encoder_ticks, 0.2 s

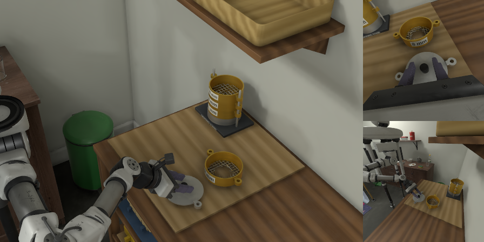R joints 73 91 -112 141 -161 49 76, 695 36 48, 75 27 -60, 35 -94 1, 44. Torso joints 651. Camera 554 -934 1138, 10 75 -65, 99 -13 0
2884,3083,769,3649,222,2604,2910,44,651

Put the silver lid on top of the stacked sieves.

2889,3052,758,3641,209,2608,2888,4,653
